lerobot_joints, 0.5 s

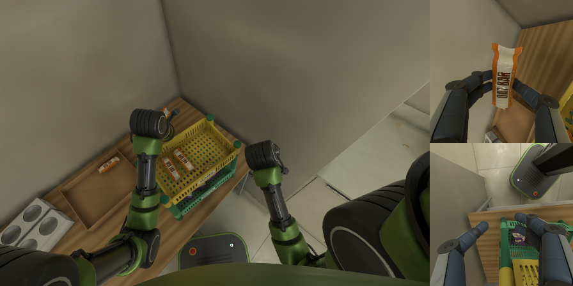R joints -12 -17 137 -35 -97 -130, 365 -226 268, -1 0 -100, -64 77 0, 44, tips 0 -31 146, 12 30 146, -12 30 147. L joints -16 6 125 2 -108 54, 577 146 372, 77 29 -56, -34 -56 -76, 25, tips 0 22 145, 12 -20 146, -12 -20 147. Torso joints 781. Base. Camera 99 -10 971, 50 -7 -86, -14 -99 0
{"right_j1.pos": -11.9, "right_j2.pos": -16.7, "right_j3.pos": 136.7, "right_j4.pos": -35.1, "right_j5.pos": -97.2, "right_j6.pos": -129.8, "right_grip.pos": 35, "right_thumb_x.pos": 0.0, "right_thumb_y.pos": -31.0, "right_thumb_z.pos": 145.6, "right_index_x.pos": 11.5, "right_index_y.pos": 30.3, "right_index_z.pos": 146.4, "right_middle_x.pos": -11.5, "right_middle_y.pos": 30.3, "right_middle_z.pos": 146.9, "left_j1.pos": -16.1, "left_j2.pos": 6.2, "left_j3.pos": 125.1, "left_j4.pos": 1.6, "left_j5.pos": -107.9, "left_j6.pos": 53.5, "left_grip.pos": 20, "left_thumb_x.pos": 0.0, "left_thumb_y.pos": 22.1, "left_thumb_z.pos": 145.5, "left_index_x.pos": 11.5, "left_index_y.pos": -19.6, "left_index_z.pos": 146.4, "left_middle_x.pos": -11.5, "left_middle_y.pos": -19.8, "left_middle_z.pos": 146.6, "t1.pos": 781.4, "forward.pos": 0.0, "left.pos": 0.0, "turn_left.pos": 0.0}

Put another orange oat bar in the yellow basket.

{"right_j1.pos": -11.9, "right_j2.pos": -16.7, "right_j3.pos": 136.7, "right_j4.pos": -35.1, "right_j5.pos": -97.2, "right_j6.pos": -129.7, "right_grip.pos": 35, "right_thumb_x.pos": 0.0, "right_thumb_y.pos": -31.8, "right_thumb_z.pos": 145.8, "right_index_x.pos": 11.5, "right_index_y.pos": 30.8, "right_index_z.pos": 146.7, "right_middle_x.pos": -11.5, "right_middle_y.pos": 30.2, "right_middle_z.pos": 146.8, "left_j1.pos": -22.4, "left_j2.pos": 10.1, "left_j3.pos": 127.9, "left_j4.pos": 12.0, "left_j5.pos": -107.4, "left_j6.pos": 114.4, "left_grip.pos": 8, "left_thumb_x.pos": 0.0, "left_thumb_y.pos": 18.0, "left_thumb_z.pos": 144.5, "left_index_x.pos": 11.5, "left_index_y.pos": -16.9, "left_index_z.pos": 145.3, "left_middle_x.pos": -11.5, "left_middle_y.pos": -16.3, "left_middle_z.pos": 145.5, "t1.pos": 781.4, "forward.pos": 0.1, "left.pos": -0.1, "turn_left.pos": 0.0}
